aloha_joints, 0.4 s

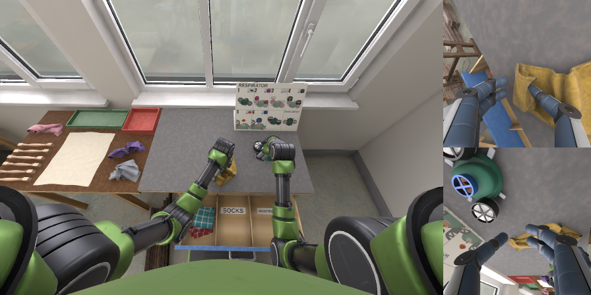R joints 1 -5 121 -1 -64 -153, 530 -195 892, 25 27 -93, -92 37 -14, 29, tips 0 -24 145, 12 22 147, -12 23 147. L joints -30 12 89 2 -93 168, 432 29 792, -39 36 -85, 62 -58 -53, 31, tips 0 25 145, 12 -23 147, -12 -23 146. Torso joints 609. Base. Head 0 57. Camera 102 -1 1601, 54 0 -84, 0 -100 0
[-0.532, 0.204, 1.561, 0.029, -1.628, 2.930, 0.25, 0.000, 0.025, 0.145, 0.012, -0.023, 0.147, -0.012, -0.023, 0.146, 0.022, -0.094, 2.120, -0.017, -1.123, -2.673, 0.23, 0.000, -0.024, 0.145, 0.012, 0.022, 0.147, -0.012, 0.023, 0.147, 0.609, 0.000, 0.000, 0.000, 0.002, 0.999]

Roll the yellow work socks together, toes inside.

[-0.503, 0.057, 1.760, 0.102, -1.381, 2.899, 0.27, 0.000, 0.028, 0.146, 0.012, -0.023, 0.147, -0.012, -0.023, 0.147, 0.022, -0.094, 2.120, -0.018, -1.124, -2.673, 0.24, 0.000, -0.024, 0.145, 0.012, 0.022, 0.147, -0.012, 0.023, 0.147, 0.609, 0.000, 0.000, 0.000, 0.002, 0.999]
